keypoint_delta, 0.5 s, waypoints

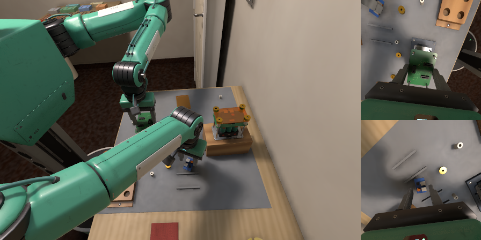R -7 553 294, 0 100 1, -91 0 41, 42. L -171 489 435, 0 100 0, -100 0 -2, 65. Base. Camera 592, -5 75 66, 100 7 0

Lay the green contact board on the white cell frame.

R500500500 L500512500511501501491500501 B500500500
